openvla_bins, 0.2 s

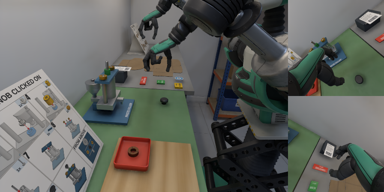R 25 -322 940, -2 89 46, -96 -15 23, 42, tips 15 18 124, 24 76 126, 6 75 125, -10 40 66, -21 39 60. L 61 -121 762, -3 88 47, 99 8 -8, 70, tips 15 -4 124, 24 -89 125, 6 -89 125, -10 -40 66, -21 -39 59. Base. Camera 422, 2 -89 -46

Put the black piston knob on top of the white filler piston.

128 128 128 128 128 128 113 128 128 128 128 128 128 128 128 128 128 128 128 128 128 128 147 153 148 128 129 127 184 128 128 128 128 128 128 128 128 128 128 128 128 128 128 128 128 128 128
